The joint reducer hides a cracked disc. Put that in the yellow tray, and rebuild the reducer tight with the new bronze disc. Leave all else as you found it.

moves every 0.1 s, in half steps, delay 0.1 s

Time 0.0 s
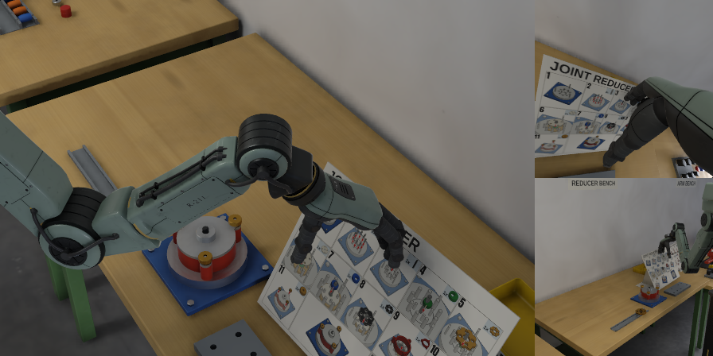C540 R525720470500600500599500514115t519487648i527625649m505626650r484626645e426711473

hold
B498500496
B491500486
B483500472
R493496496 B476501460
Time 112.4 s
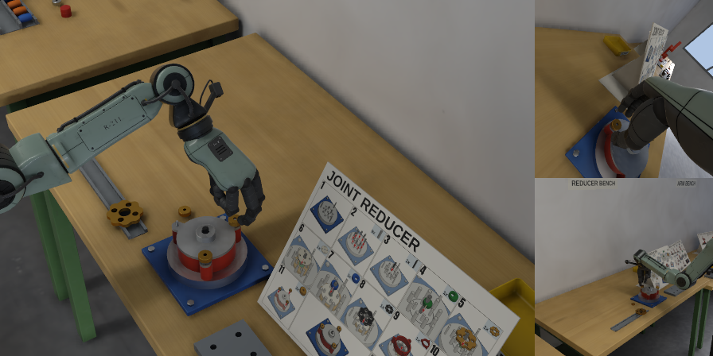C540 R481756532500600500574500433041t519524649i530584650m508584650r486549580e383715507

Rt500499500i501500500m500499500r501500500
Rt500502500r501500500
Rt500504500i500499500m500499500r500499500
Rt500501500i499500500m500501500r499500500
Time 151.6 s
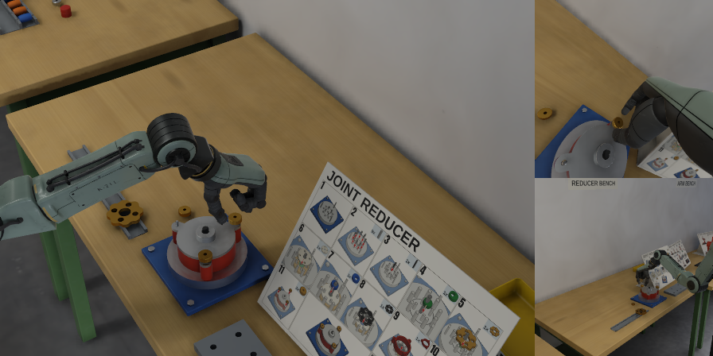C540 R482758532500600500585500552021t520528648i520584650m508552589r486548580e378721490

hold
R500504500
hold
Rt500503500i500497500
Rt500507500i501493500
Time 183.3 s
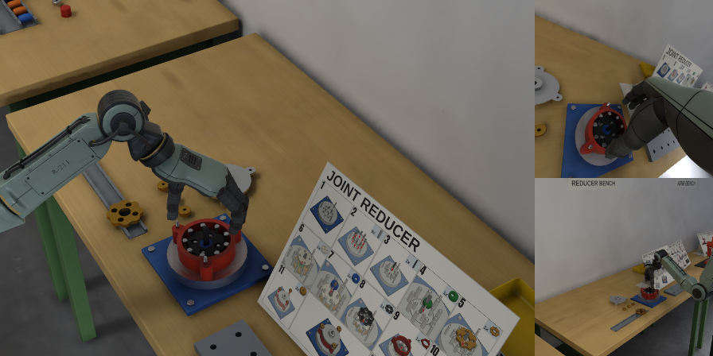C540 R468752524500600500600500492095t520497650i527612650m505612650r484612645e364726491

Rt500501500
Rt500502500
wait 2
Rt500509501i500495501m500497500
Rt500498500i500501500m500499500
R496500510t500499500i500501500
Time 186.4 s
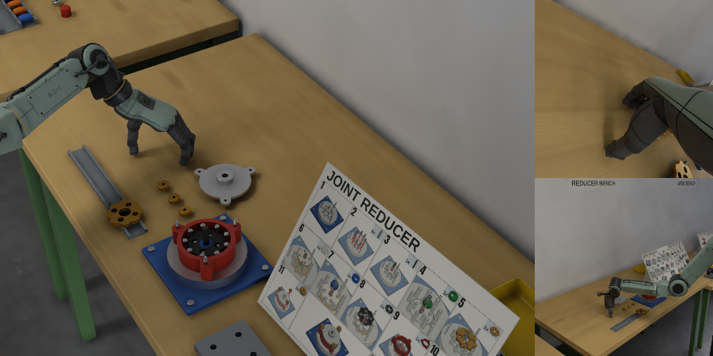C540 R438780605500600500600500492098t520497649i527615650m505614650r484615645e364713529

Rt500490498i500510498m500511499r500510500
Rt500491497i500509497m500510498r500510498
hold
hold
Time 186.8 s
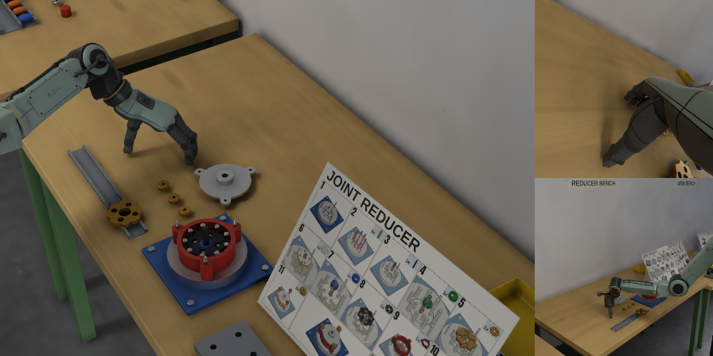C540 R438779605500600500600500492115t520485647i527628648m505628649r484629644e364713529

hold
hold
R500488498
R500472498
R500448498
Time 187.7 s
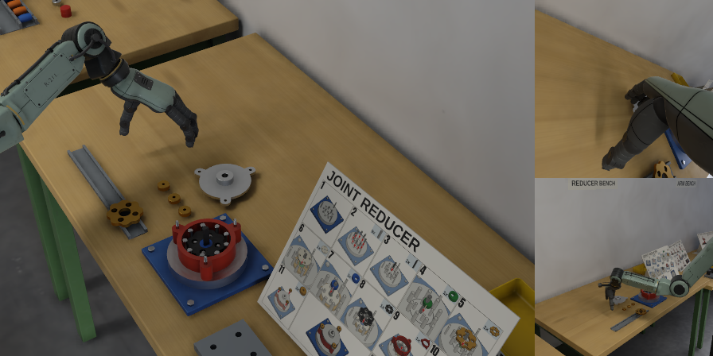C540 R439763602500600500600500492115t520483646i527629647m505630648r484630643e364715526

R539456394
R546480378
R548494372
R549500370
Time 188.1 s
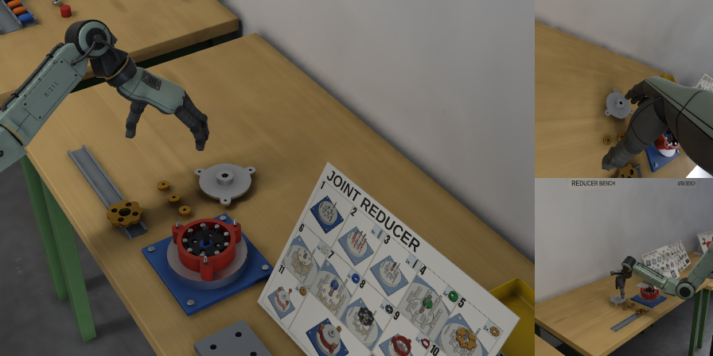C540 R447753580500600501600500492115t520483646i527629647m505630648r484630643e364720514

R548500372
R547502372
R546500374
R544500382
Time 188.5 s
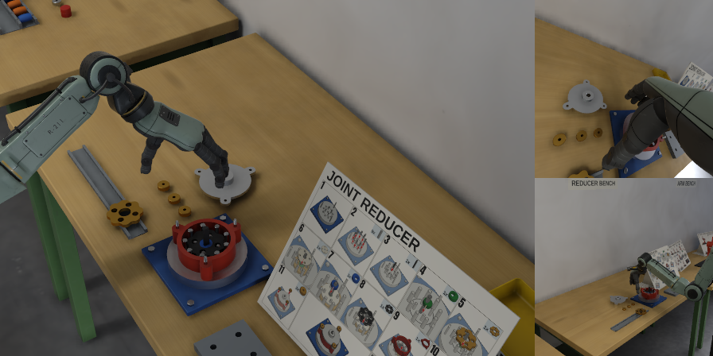C540 R457753552499600500600501493115t520483646i527629647m505630648r484630643e363725500

R540500392
R532502414
R523504439
R512512467
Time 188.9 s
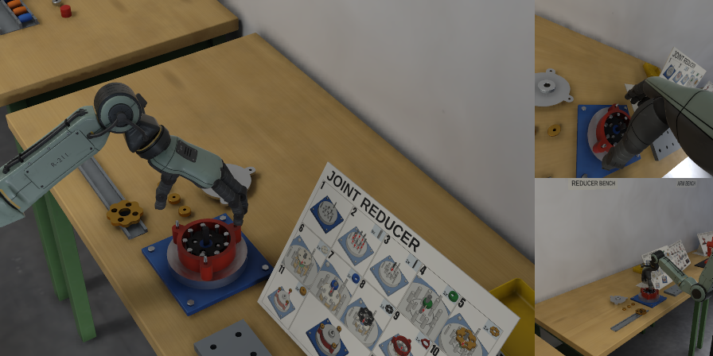C540 R466753528499600501600501492115t520483646i527629647m505630648r484630643e363726492

R505516486
R500512496
hold
hold
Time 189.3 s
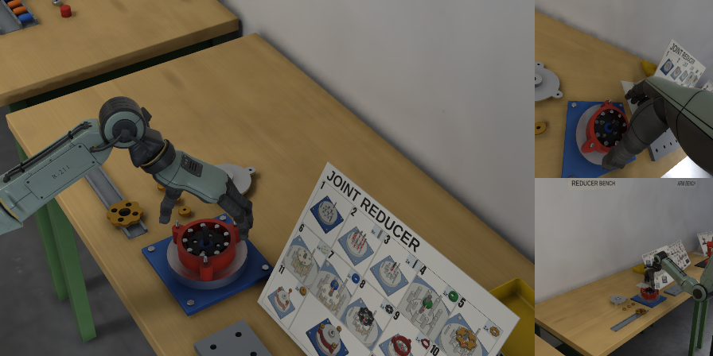C540 R468755523499600500600501492115t520483646i527629647m505630648r484630643e363727490

hold
hold
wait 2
R500510500
R502524500
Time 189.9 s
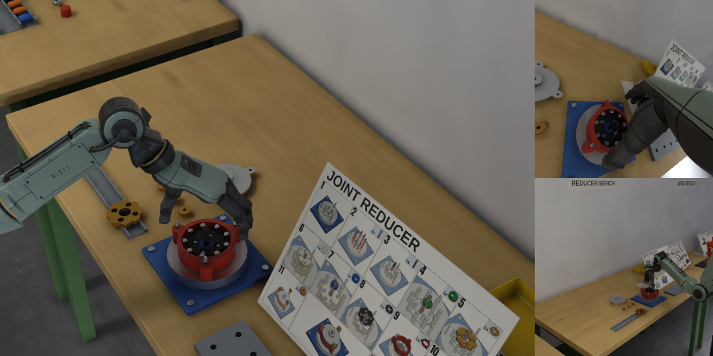C540 R468756523500600500600500492115t520483646i527629647m505630648r484630643e362727490

R502540500
R500552500
R500548500
R500536500
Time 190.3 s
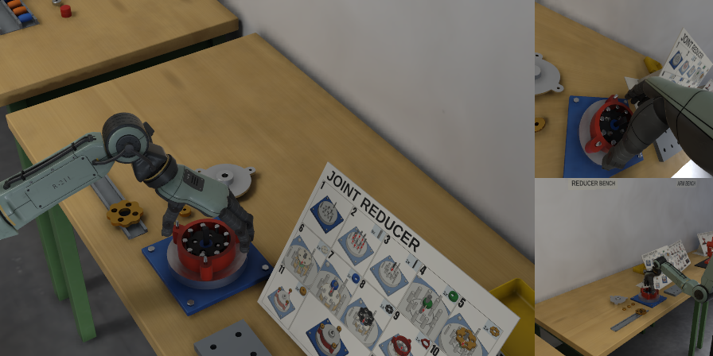C540 R468765523499600500600501492115t520483646i527629647m505630648r484630643e361727490

R500526500
R498522500
hold
R500504500
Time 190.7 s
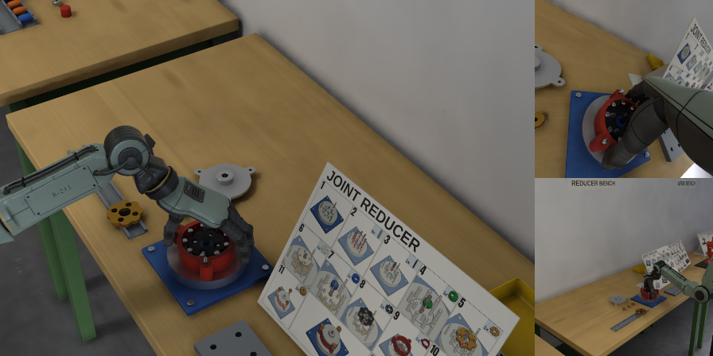C540 R468771523499600500600500492115t520483646i527629647m505630648r484630643e359728489

R500500500
Rt500504502i500495502m500496502r500496502
Rt500507503i500492503m500493502r500492502
Rt500510502i500490502m500490501r500490501
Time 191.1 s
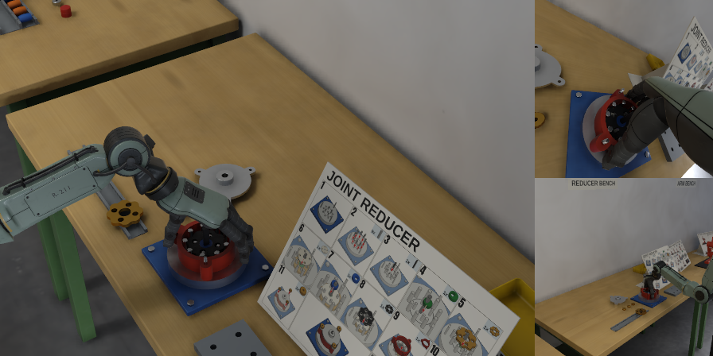C540 R468771523500600500600500492115t520485647i527627648m505627649r484628645e359728489

Rt500511501i500491501m500489500r500490500
Rt500497499i500499500m500489500r500490500
Rt500501501i500495502m500499501r500495500
Rt500523504i499484503m500496501
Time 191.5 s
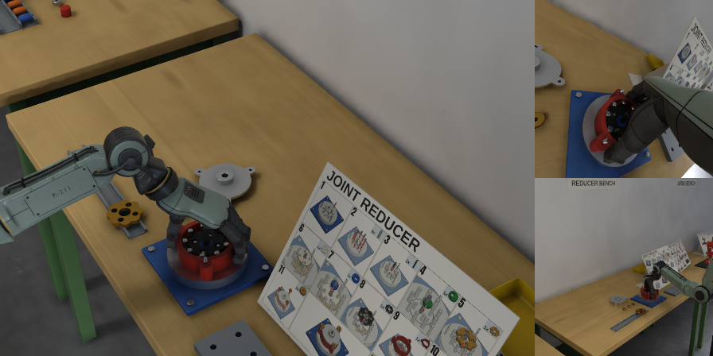C540 R468771524500600500600500492110t520489648i527620650m505616650r484614645e359728489

Rt501545502i499473502m500490500
Rt501550501i499470502m500486500
Rt502550501i499466500m500481499
Rt501549501i499465500r499496500
hold
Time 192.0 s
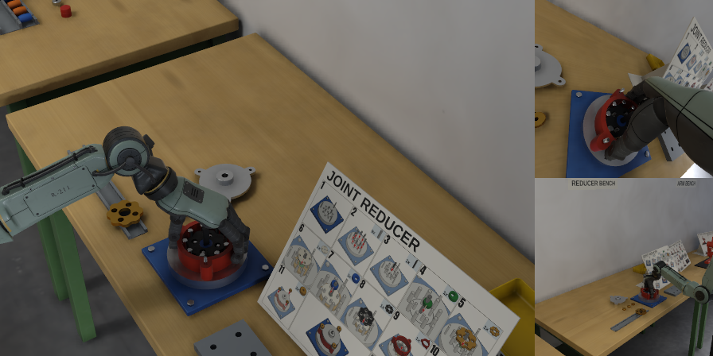C540 R468771524500600500600500492103t520495649i527618650m505616650r484614645e359728489

Rt502551500r500496500
R500498498
R500494498
R500486498
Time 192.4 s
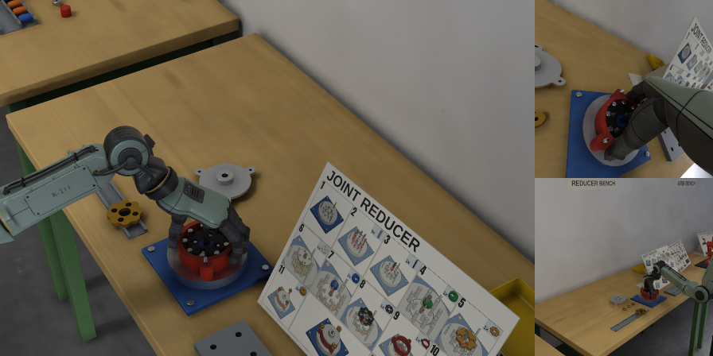C540 R468771523499600500600501492103t520494649i528617650m505616650r484609645e359728489

R500478498
R500474498
R502476498
R502482498t501550500
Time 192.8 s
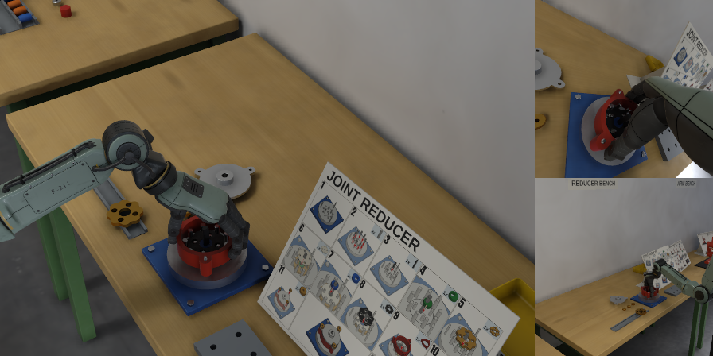C540 R468768523500600500600500492103t520494649i528617650m505616650r484609645e360728489

hold
hold
hold
R500486498
R500476498
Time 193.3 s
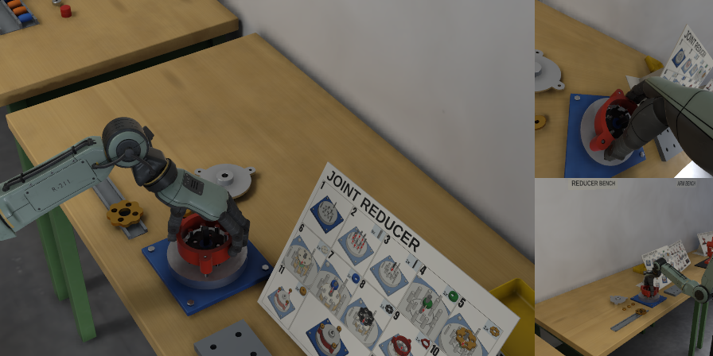C540 R468766523499600500600501492103t520494649i528617650m505616650r484609645e360727489

R502468498
R502466498
R500456500
R500450500
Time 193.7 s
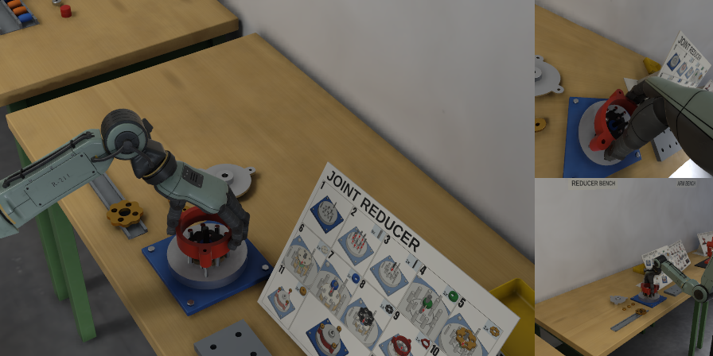C540 R468761523499600500600501492103t520494649i528617650m505616650r484609645e361727490

R500456500
R500468500
R500482500t500549501i499465500m502481499
R500492500
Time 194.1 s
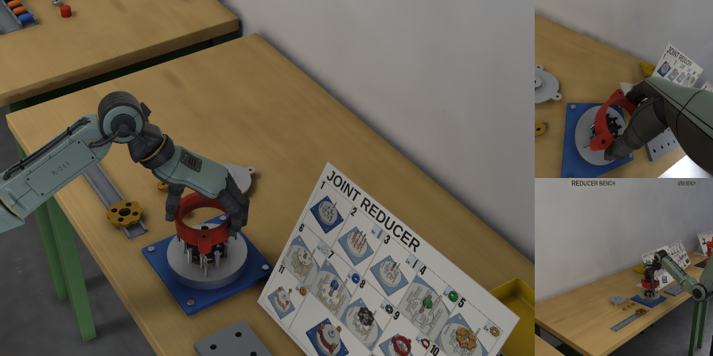C540 R468752523500600500600500492103t520495649i528617650m505616650r484609645e364726491

hold
hold
R496498510
R491498522
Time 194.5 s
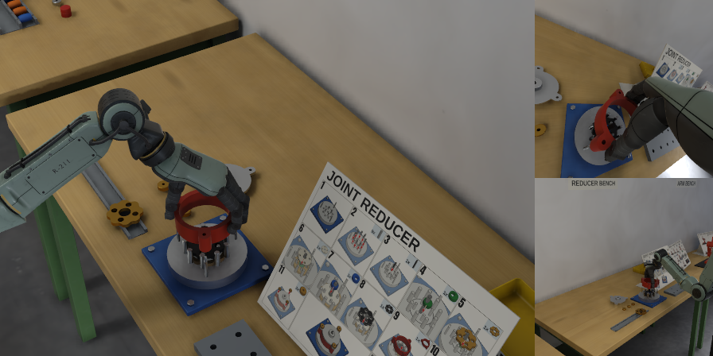C540 R468751523500600500600500492104t519494649i528617650m506616650r484609645e364726491

R484496541
R477494563
R470494585t503550501i497465500
R463494602
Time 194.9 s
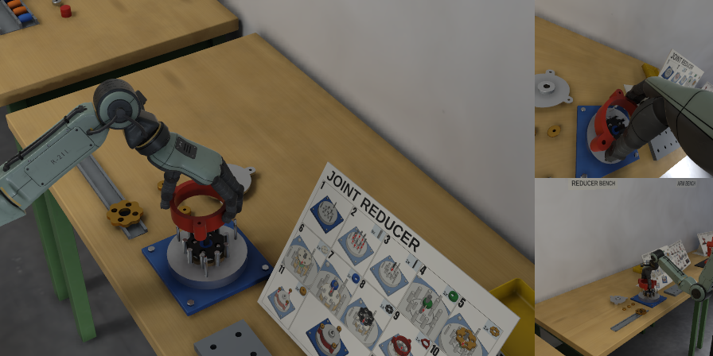C540 R465751532500600500600500492104t518494649i529617650m506616650r484609645e363726494

R458494612
R456494616
R456494616
R456492616
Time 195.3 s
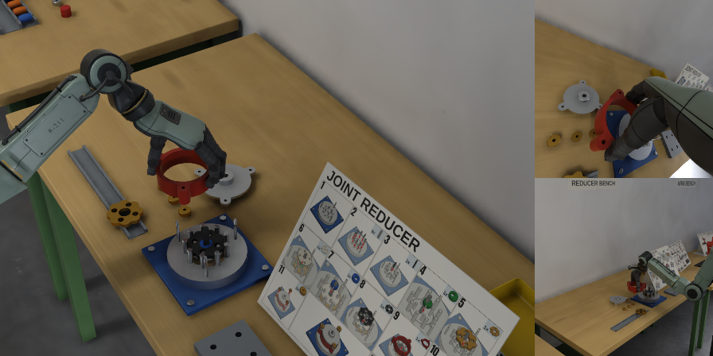C540 R456750557500600499600500492104t519494649i528617650m505616650r484609645e364724503

R456492618
R456494616
R458496614
R461502606
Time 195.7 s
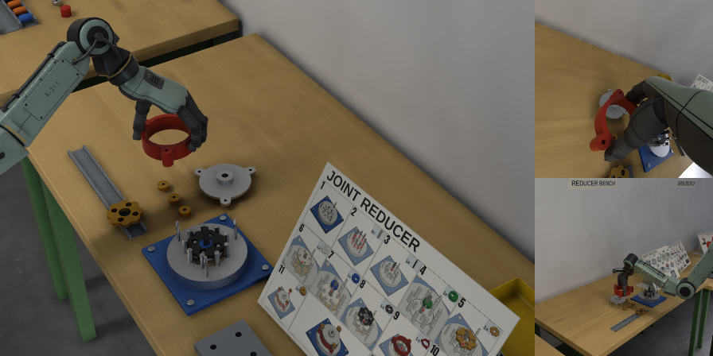C540 R446749583500600499600500492104t519494649i528617650m505616650r484609645e365719517

R466520588
R475540565502498500500
R486560537
R493574516
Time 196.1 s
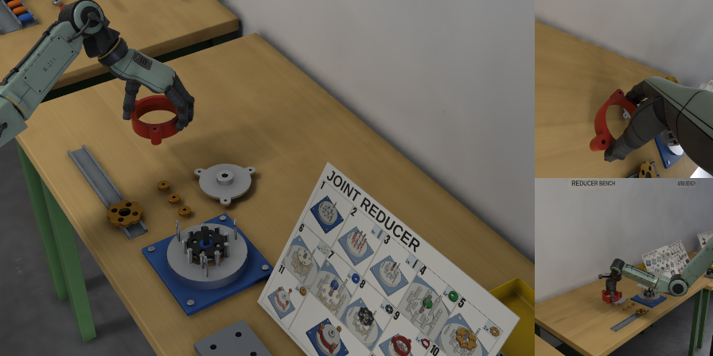C540 R439755603500600499600500492104t519494649i528617650m505616650r484609645e365713529

R498578502
R500574498
R502560496
R500542496
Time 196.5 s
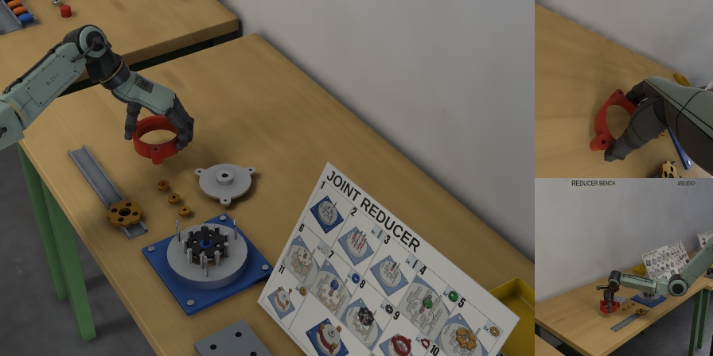C540 R438772606499600499600501493104t519494649i528617650m505616650r484609645e364713529

R500526496t503549501
R500518498t502537503i498473501m501486499
Rt500512502i499491501m500495500
Rt499500500i500501500m500501500
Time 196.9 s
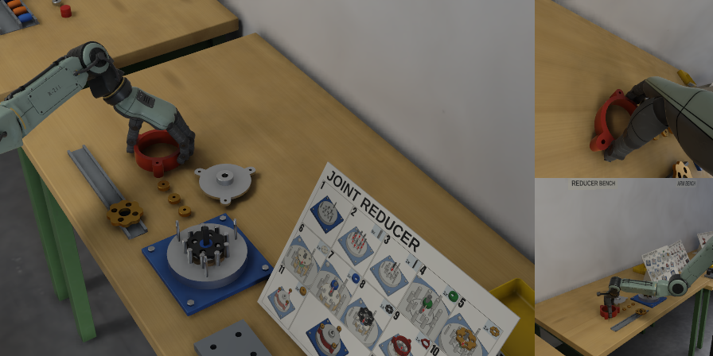C540 R438779605500600500600500493104t520493649i527617650m505616650r484609645e364713529

Rt500500499r500501500
Rt500500499i500501500m501501500r500502500
hold
Rt500497498i500502500m500503500r500504500
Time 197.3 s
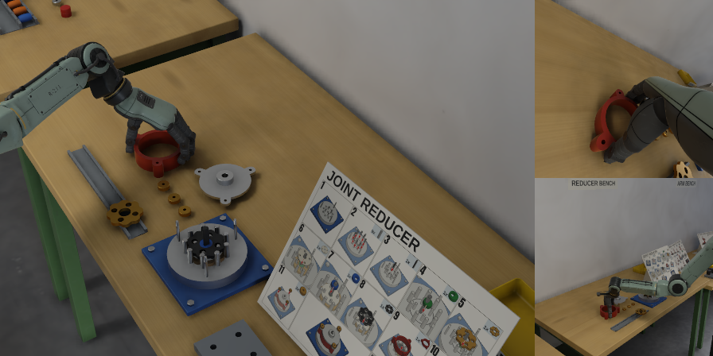C540 R438779606500600500600500493108t520492648i528619649m505618650r484610645e364713529

Rt500489495i500504500m500509499r500508500
Ri500511497m500511498r500510500
Ri500508497r500510500
Rt500498500r500510499
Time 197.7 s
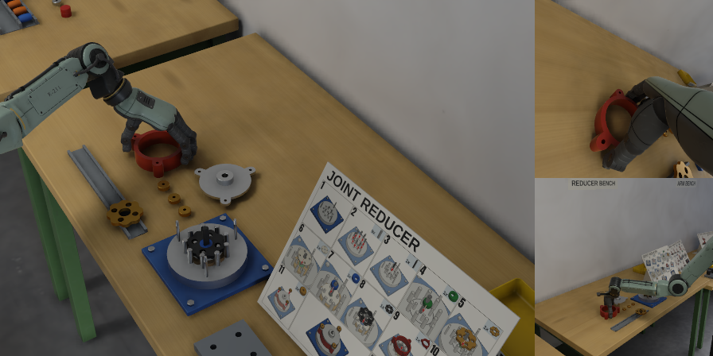C540 R438779605500600500600500493115t520483644i528625648m505626649r484619645e364713529

Ri499500500r500508498
Rt500501502
hold
Rt500502501
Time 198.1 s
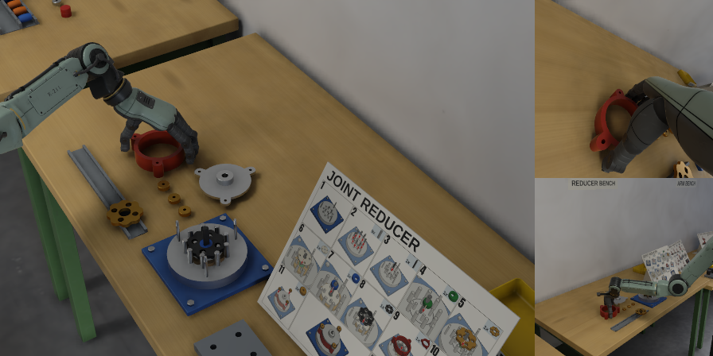C540 R438779605500600500600500493115t520481644i527630647m505630648r484629644e364713529

hold
R500490500
R500478500
R500464500
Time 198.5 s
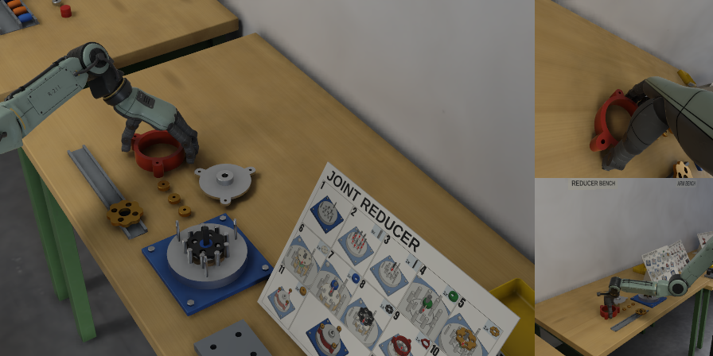C540 R438778605500600500600500493115t520483645i527629647m505630648r484630643e364713529

R500454498
R500460498
R500474500
R500488500
